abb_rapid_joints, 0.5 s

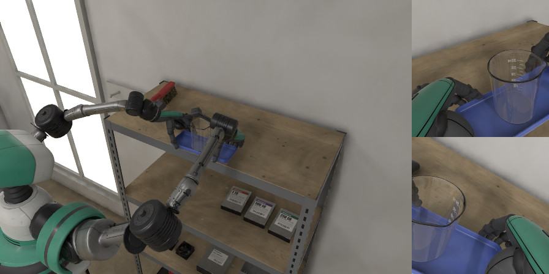R joints -12 122 27 78 128 -69 7, 488 -413 1453, 1 21 -98, 100 1 1, 89, tips 14 -7 124, 21 96 126, 4 97 126, -13 97 122, -28 96 107. L joints 118 -9 -82 59 -96 67 -102, 476 -264 1453, 0 -47 -88, -99 11 -6, 84, tips 17 -1 125, 21 -98 127, 3 -102 126, -13 -100 122, -28 -104 102. Torso joints 449. Camera -295 -822 2150, 69 42 -59, 52 -86 0
T_ROB_R: MoveAbsJ [-12.0,121.8,26.9,78.0,127.6,-68.7,6.7], vmax, fine, tool0;
T_ROB_R: g_MoveTo 89.0;
T_ROB_R: Set_thumb [13.6,-7.1,124.4];
T_ROB_R: Set_index [20.9,96.2,125.8];
T_ROB_R: Set_middle [4.1,97.5,125.7];
T_ROB_R: Set_ring [-13.1,97.3,121.6];
T_ROB_R: Set_little [-27.9,95.6,106.8];
T_ROB_L: MoveAbsJ [118.1,-9.5,-82.3,58.7,-95.8,67.3,-102.5], vmax, fine, tool0;
T_ROB_L: g_MoveTo 84.0;
T_ROB_L: Set_thumb [16.6,-1.0,125.1];
T_ROB_L: Set_index [20.8,-97.9,126.6];
T_ROB_L: Set_middle [2.9,-102.2,125.8];
T_ROB_L: Set_ring [-12.8,-100.0,122.0];
T_ROB_L: Set_little [-27.7,-103.7,102.5];
Set_torso [448.7];

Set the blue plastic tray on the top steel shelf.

T_ROB_R: MoveAbsJ [-26.6,127.6,31.4,66.0,132.6,-63.7,0.5], vmax, fine, tool0;
T_ROB_R: g_MoveTo 74.1;
T_ROB_R: Set_thumb [17.8,9.5,127.6];
T_ROB_R: Set_index [20.2,88.5,127.0];
T_ROB_R: Set_middle [4.1,96.6,125.7];
T_ROB_R: Set_ring [-13.2,95.6,122.1];
T_ROB_R: Set_little [-28.1,95.7,106.6];
T_ROB_L: MoveAbsJ [115.8,-19.4,-86.6,36.6,-89.5,61.4,-116.3], vmax, fine, tool0;
T_ROB_L: g_MoveTo 69.3;
T_ROB_L: Set_thumb [11.6,-13.0,125.1];
T_ROB_L: Set_index [20.3,-92.2,127.8];
T_ROB_L: Set_middle [4.9,-90.9,126.1];
T_ROB_L: Set_ring [-11.7,-97.0,122.0];
T_ROB_L: Set_little [-27.6,-104.0,103.0];
Set_torso [449.5];
